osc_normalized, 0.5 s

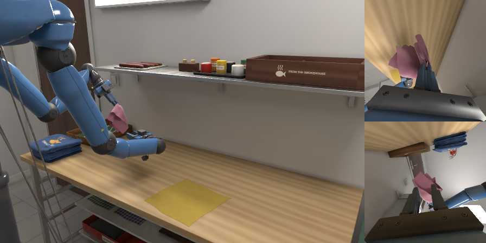R 573 -49 194, 26 96 -2, -96 26 0, 31. L 627 108 335, 29 -51 -81, 88 -20 44, 3. Base. Camera -509 -1057 724, 80 51 -30, 53 -84 -2

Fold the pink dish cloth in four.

[0.044, 0.045, 0.043, 0.047, -0.023, -0.221, 0.41, 0.034, -0.074, 0.000, 0.003, 0.001, 0.478, 1.00, 0.000, 0.000, 0.000]
